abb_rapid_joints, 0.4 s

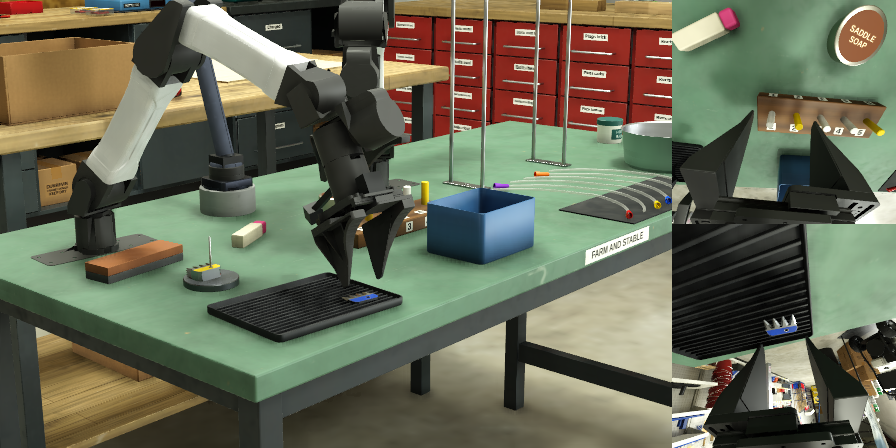R joints 16 36 78 38 100 18, 546 -175 42, 50 -4 -87, 8 100 0, 54. L joints 45 22 82 78 88 44, 267 39 108, -4 1 -100, 2 100 1, 75. Camera 1604 -1136 490, -73 63 -26, 66 75 -1
T_ROB_R: MoveAbsJ [16.4,35.6,78.0,37.9,100.3,18.1], vmax, fine, tool0;
T_ROB_R: g_MoveTo 53.8;
T_ROB_L: MoveAbsJ [45.4,22.0,81.6,78.5,88.5,44.3], vmax, fine, tool0;
T_ROB_L: g_MoveTo 75.0;

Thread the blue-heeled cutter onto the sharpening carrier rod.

T_ROB_R: MoveAbsJ [16.3,36.3,79.3,36.0,100.2,18.6], vmax, fine, tool0;
